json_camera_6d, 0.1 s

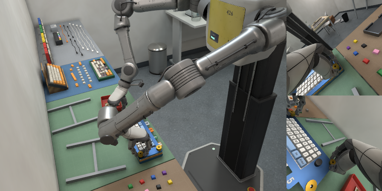R -119 98 1275, 8 83 55, -73 42 -53, 17, tips 15 32 135, 25 65 135, 7 64 135, -11 46 60. L -11 244 1053, 6 82 57, -97 17 -15, 17, tips 16 -33 134, 25 -66 135, 6 -65 135, -11 -46 60. Base. Camera 854, -7 -82 -57
{"right": {"position": [-0.119, 0.098, 1.275], "rotation": [0.677, 0.364, -0.640, -0.732, 0.423, -0.534], "gripper": 0.017, "thumb": [0.015, 0.032, 0.135], "index": [0.025, 0.065, 0.135], "middle": [0.007, 0.064, 0.135], "ring": [-0.011, 0.046, 0.060]}, "left": {"position": [-0.011, 0.244, 1.053], "rotation": [0.223, 0.550, -0.805, -0.973, 0.174, -0.151], "gripper": 0.017, "thumb": [0.016, -0.033, 0.134], "index": [0.025, -0.066, 0.135], "middle": [0.006, -0.065, 0.135], "ring": [-0.011, -0.046, 0.060]}, "base": [0.000, 0.000, 0.000]}

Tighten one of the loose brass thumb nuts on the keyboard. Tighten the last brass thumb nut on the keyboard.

{"right": {"position": [-0.118, 0.097, 1.276], "rotation": [0.229, 0.538, -0.811, -0.971, 0.182, -0.154], "gripper": 0.001, "thumb": [0.018, 0.049, 0.130], "index": [0.025, 0.060, 0.133], "middle": [0.007, 0.060, 0.133], "ring": [-0.011, 0.045, 0.061]}, "left": {"position": [-0.012, 0.242, 1.055], "rotation": [-0.286, 0.562, -0.776, -0.956, -0.113, 0.270], "gripper": 0.002, "thumb": [0.015, -0.046, 0.130], "index": [0.024, -0.060, 0.133], "middle": [0.006, -0.058, 0.132], "ring": [-0.011, -0.046, 0.060]}, "base": [0.000, 0.000, 0.000]}
